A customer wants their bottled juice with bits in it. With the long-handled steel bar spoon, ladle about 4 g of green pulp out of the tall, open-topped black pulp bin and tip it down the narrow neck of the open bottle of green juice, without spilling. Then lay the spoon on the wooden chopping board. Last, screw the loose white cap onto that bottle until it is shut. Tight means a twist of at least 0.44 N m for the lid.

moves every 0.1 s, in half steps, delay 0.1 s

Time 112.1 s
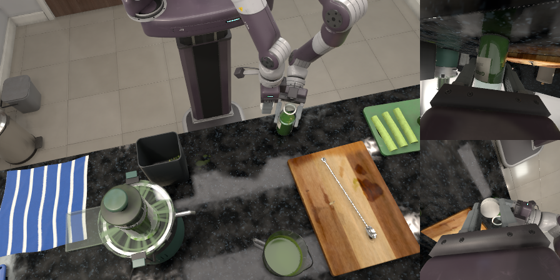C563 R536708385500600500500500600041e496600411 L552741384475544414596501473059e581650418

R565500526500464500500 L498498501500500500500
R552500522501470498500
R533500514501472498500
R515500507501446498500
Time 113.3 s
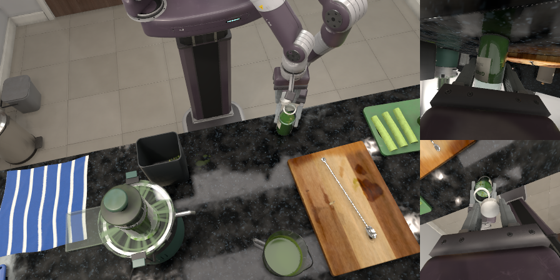C563 R550709390500600500400500490041e503607416 L552741384475544414596500473058e581650418

R498498501500396500500
R496498501500434500500
R498498501500476500500
hold
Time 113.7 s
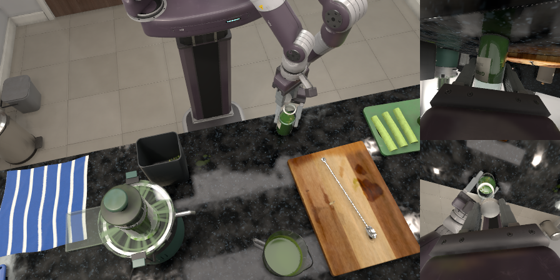C563 R549709390500600500422500437041e503607416 L552741384475544414596500473058e581650418

hold
hold
R496498501501498498500
L499498502
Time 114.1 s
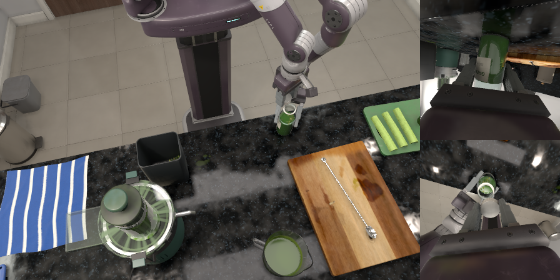C563 R550709390500600500423500436041e503607416 L552741384475544414596500473058e581650418

hold
R497498503
hold
hold
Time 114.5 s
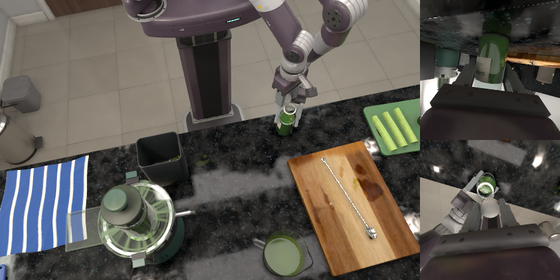C563 R549709390501600501423501436041e503607416 L552741384475544414596501473058e581650418

hold
R505500497
R511502493
R519504487
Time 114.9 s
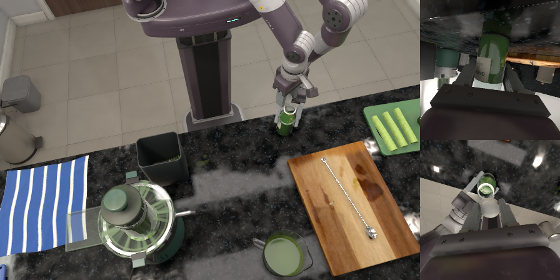C563 R550709390500600501423501436041e503607416 L552741384475544414596500473058e581650418

R524506484498500499500
R518510489
R507512496
R499508502
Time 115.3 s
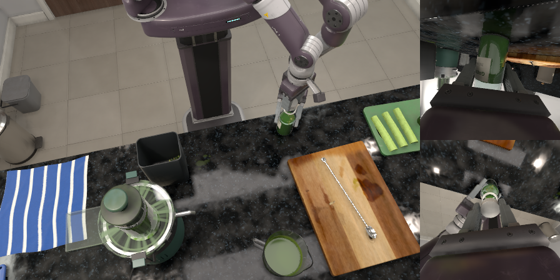C563 R555711387500600500423500436041e505613414 L552741384475544414596501473058e581650418

hold
hold
hold
hold
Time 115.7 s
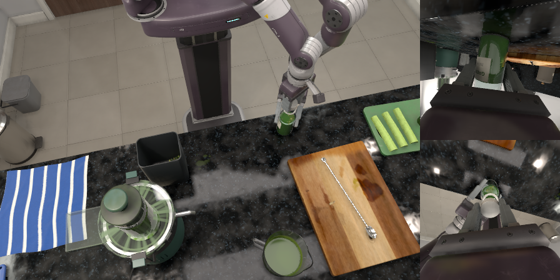C563 R555712387501600500423501436041e506614414 L552741384475544414596500473058e581650418

R498502501
R498508501
R496510501
R496510501
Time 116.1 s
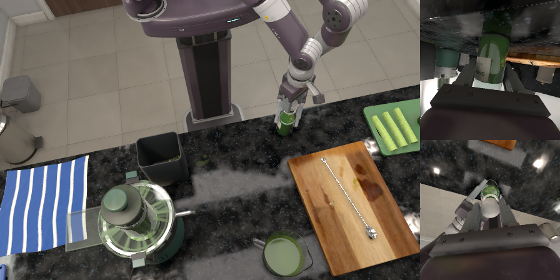C563 R555713387501600500423501436041e506614414 L552741384475544414596500473058e581650418

R495514503
R497518503
R498498501 L498498501
hold
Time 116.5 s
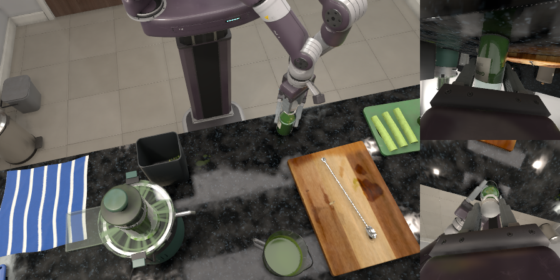C563 R555713387500600499423500436041e506615414 L552741384475544414596501473058e581650418

L498498499
hold
hold
hold
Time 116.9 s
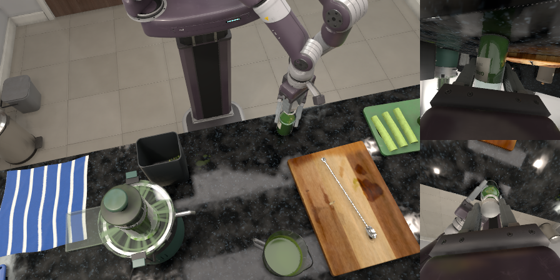C563 R555713387501600500423501436041e506615414 L552741384475544414596500473058e581649418

R497500503
R497502503
R495504503
R495506503
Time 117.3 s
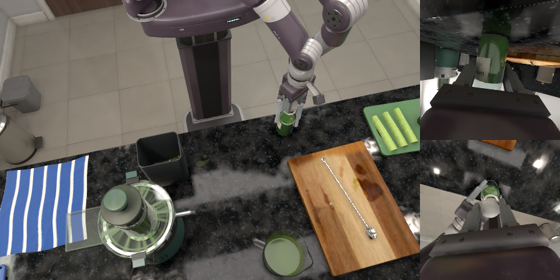C563 R555713387501600500423500436041e506615414 L552741384475544414596500473058e581650418

hold
hold
hold
hold
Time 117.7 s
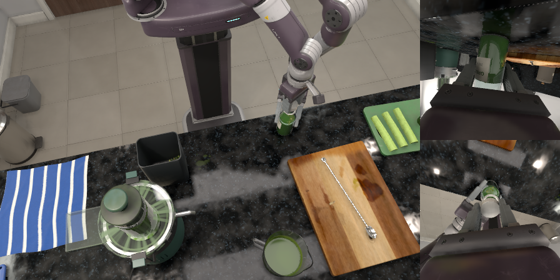C563 R555713387501600500423500436041e506615414 L552741384475544414596500473058e581650418

hold
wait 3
R495504503
hold
hold
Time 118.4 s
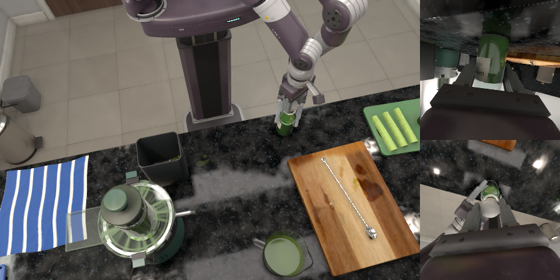C563 R555713387501600500423500436041e506615414 L552741384475544414596500473058e581650418

R494504500
hold
hold
hold
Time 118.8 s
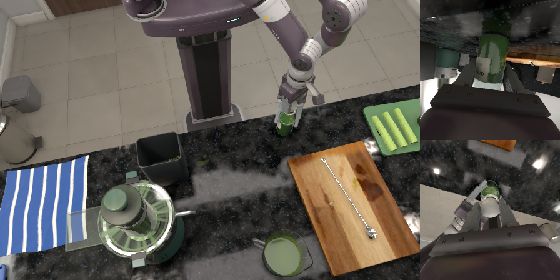C563 R555713386501600500423501436041e506615414 L552741384475544414596500473058e581649418

hold
hold
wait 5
R496498501
R496494501
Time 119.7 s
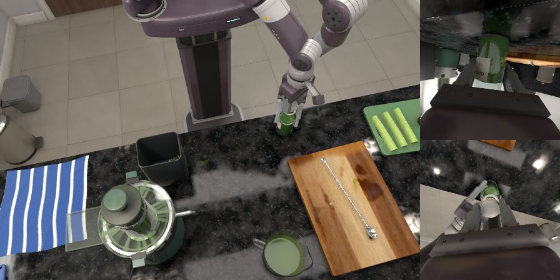C563 R555713386501600500423500436041e506615414 L552741384475544414596500473058e581650418

R498494501
hold
hold
hold
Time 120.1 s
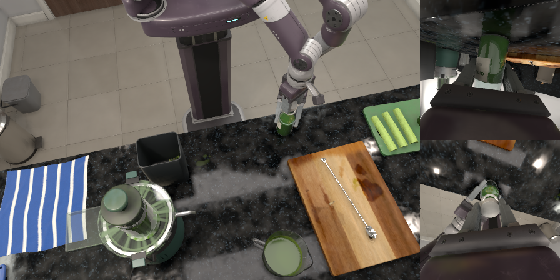C563 R554713386501600500423501436041e506614414 L552741384475544414596500473058e581650418

R500496500
R500498500
R500504500
R498508501
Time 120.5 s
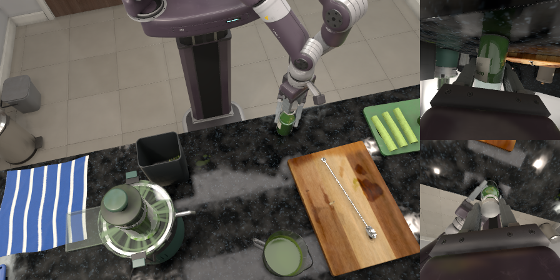C563 R555712386501600500423501436041e506614414 L552741384475544414596500473058e581650418

R498510501
R498510501
R498510501
R498510501
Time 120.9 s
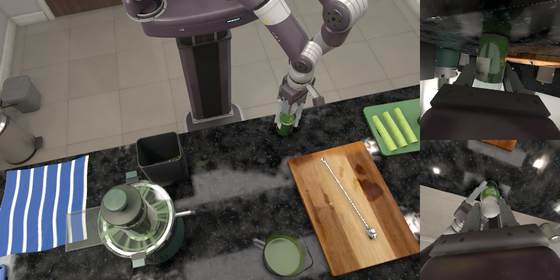C563 R555715386501600500423501436041e506616414 L552741384475544414596500473058e581650418

R498510501
R497514503 L498498501
R498498501
hold
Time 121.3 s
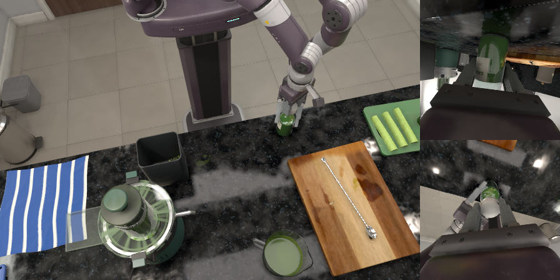C563 R555716386500600500423500436041e507617413 L552741384476544414596500473057e581650418

hold
hold
hold
hold
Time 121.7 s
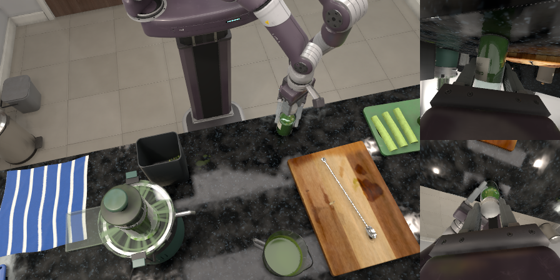C563 R555716386500600500423500436041e506617413 L552741384475544414596500473057e581650418

hold
hold
hold
hold
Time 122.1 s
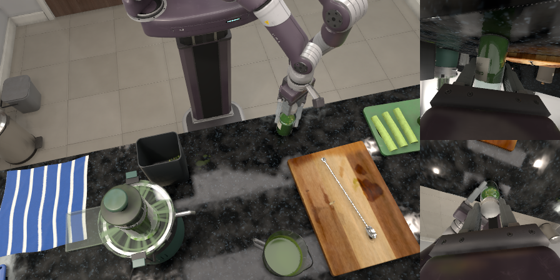C563 R555716386500600500423500436041e506617413 L552741384475544414596500473057e581650418

hold
R497498503500510500500
R497500503500548500500
R497504503501588498500
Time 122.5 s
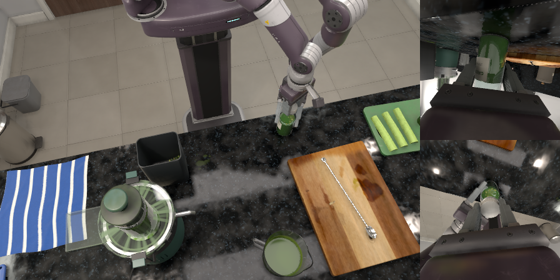C563 R555716386500600500422500438041e506617413 L552741384475544414596500473057e581650418

R497506503501606498500
R499506504501612498500
R499506502501612498500
R501504502501610498500
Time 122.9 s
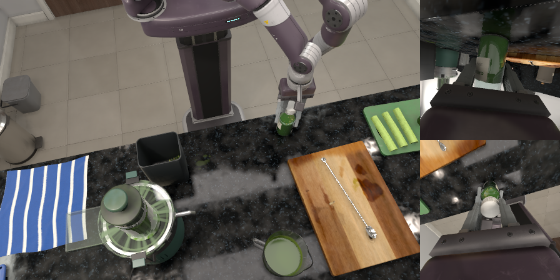C563 R555716386500600500400500503041e506617414 L552741384475544414596500473057e581650418

R501504502501612498500
R501504502501612496500
R501502502501612496500
R502502501501612496500
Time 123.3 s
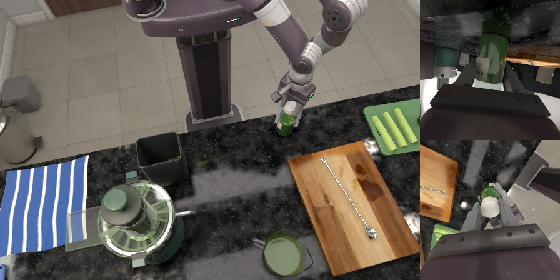C563 R554716386499600500432500573041e506617414 L552741384475544414596501473057e582650418

R502502501501610498500
R502502501499612498500
R502502501499612498500
R502500501499612498500
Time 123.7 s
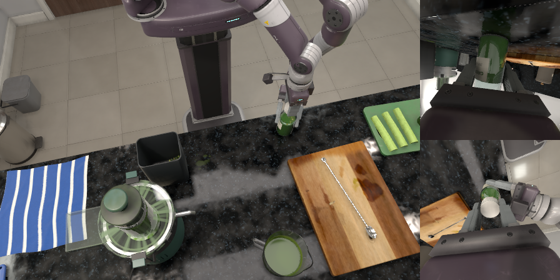C563 R554716386499600500505500600041e506618414 L552741384475544414596501473057e581649418

R502500499499610498500
R502502499499610498500
R501502498499612498500
R501502498499610498500
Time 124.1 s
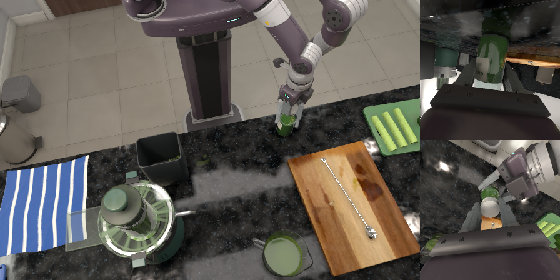C563 R555716387499600501575500566041e507618414 L552741384475544414596501473057e581649418

R501502498499596498500
R501500498499580498500
R499502498499562498500
R499502498498550499500
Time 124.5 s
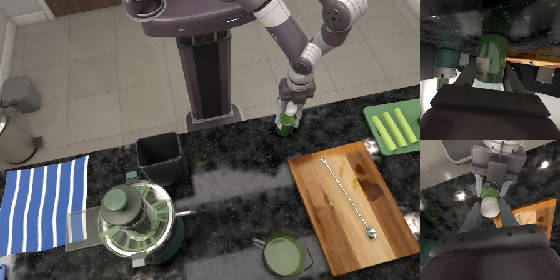C563 R555716387500600501600500503041e506618414 L552741384475544414596500473057e581649418

R499502498498546499500
R499502498498544499500
R499502498496544499500
R498502499496544499500
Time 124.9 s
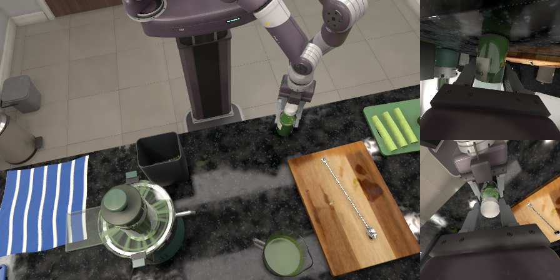C563 R555716387500600501595501468041e506618413 L552741383475544414596500473057e581649418

R498504499499544498500
R498504499499546498500
R496502499498546499500
R498498501500486500500 L498498501500500500500
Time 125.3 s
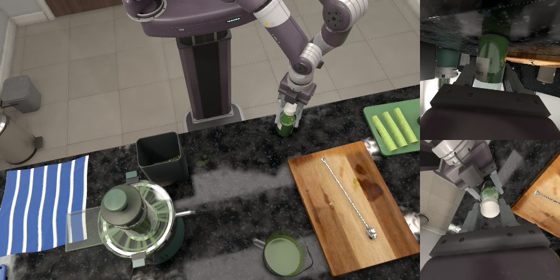C563 R555716387500600501581500441041e506618414 L552741384475544414596500472057e581649418

hold
hold
hold
hold
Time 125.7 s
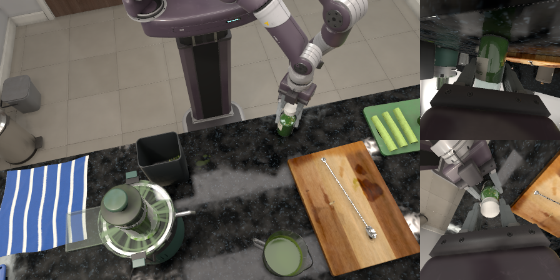C563 R555716386500600501583500445041e506618414 L552741384476544413596501473056e581650418

hold
hold
hold
hold
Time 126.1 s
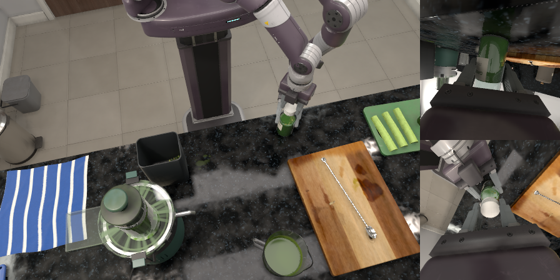C563 R555716386500600501583500445041e506618414 L552741384476544413596501473056e581650418

R497498503500506500500 L496498499501502498490
R497498503500514500500
R499498504501518498500
R499498504502518499500
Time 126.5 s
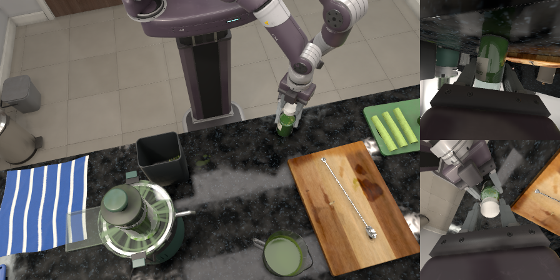C563 R555716386500600500581500442041e506618414 L552741384474544414596501471056e581649418

R499498502502514499500
hold
L499498502499496498500
hold
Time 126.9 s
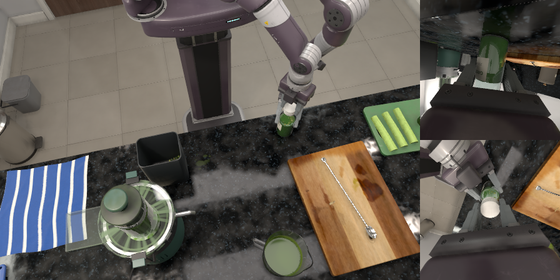C563 R555716386500600500577500437041e506618414 L552741384473544414596501470056e582649418

hold
hold
hold
hold
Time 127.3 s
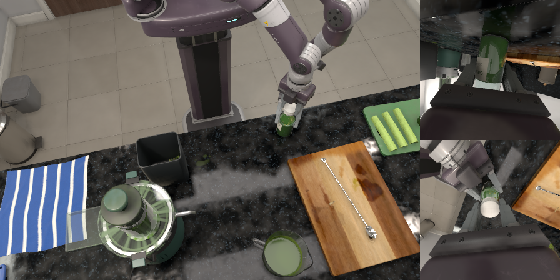C563 R555716386501600501577500437041e506618414 L552741384473544414596501470056e582649419

hold
R497498503500504500515 L498498501499496498514
hold
R498498501502504501500
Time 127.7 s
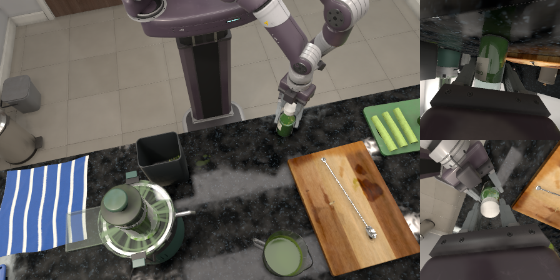C563 R555716386501600500577500436044e506618414 L552741384473544414596501471070e582649418

L500496500
R498498501500502500506 L500496500498500499514
hold
R497496503 L498498501500500500504
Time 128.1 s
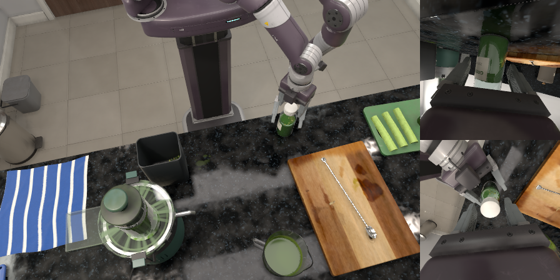C563 R555716386500600501576500435062e506618413 L552741383475544414596500472084e581649418

R497488503
R494476505500500500509 L497498503
R482458511 L500494513
R467444519500500500507 L505486525
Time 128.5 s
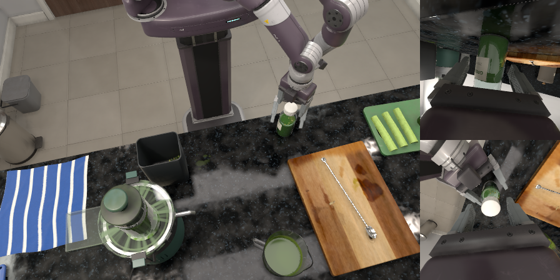C563 R555714387500600501576500435071e506616414 L552741383475544414596500472088e581649418

R454444528 L511476545
R448452533 L514466563
R458466527 L517456570
R471478519 L516450565
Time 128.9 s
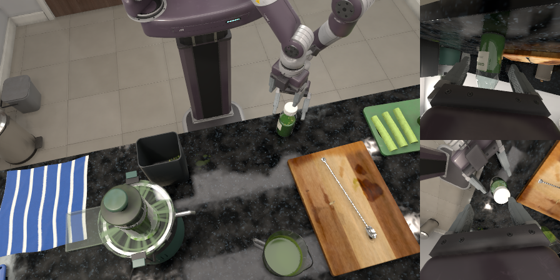C563 R547704391501600501576500435078e500602417 L555737392475544414596500472088e589646427

R484490510 L511460545
R491496503500500500503 L505472526500500500500
L501486511
hold
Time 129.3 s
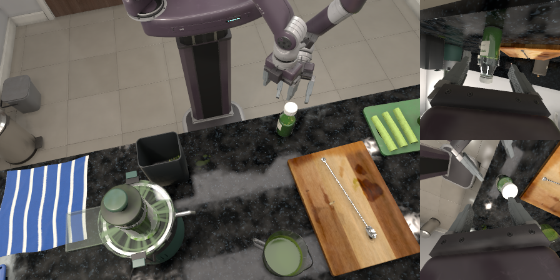C563 R543701394501600501576500435081e498598419 L557729402475544414596500472088e597639440

R498498501
hold
hold
hold
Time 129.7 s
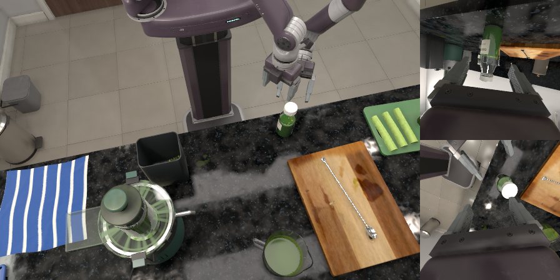C563 R543701394501600501576500435081e498598419 L558728402475544414596500472088e597639441

hold
hold
R498498501
hold
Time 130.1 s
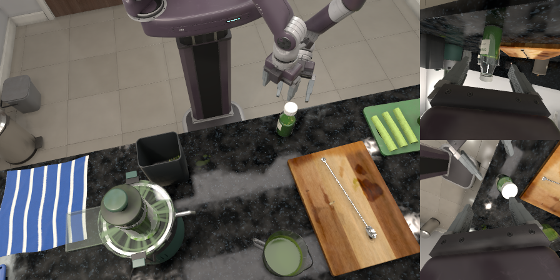C563 R543701394501600501576500435081e498598419 L558728402475544414596500472088e597639441

hold
hold
hold
hold
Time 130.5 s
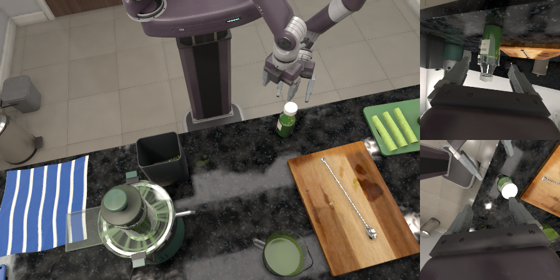C563 R543701394501600501576500435081e498598419 L558728402475544414596500472088e597639441

hold
hold
hold
hold
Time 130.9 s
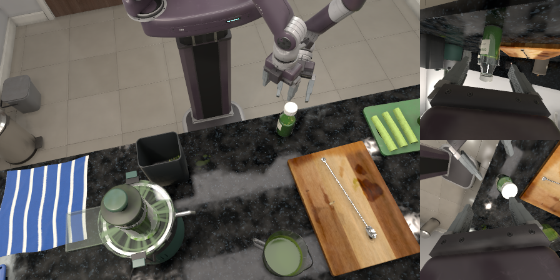C563 R543701394501600501576500435081e498598419 L558728402475544414596500472088e597639441

hold
hold
hold
hold
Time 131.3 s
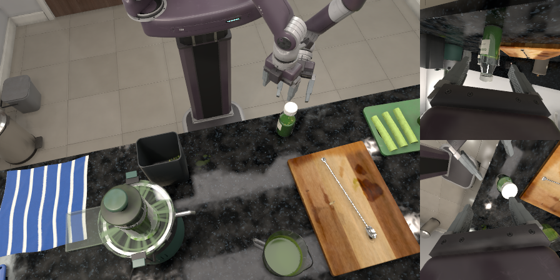C563 R543701394501600501576500435081e498598419 L558728402475544414596500472088e597639441

done
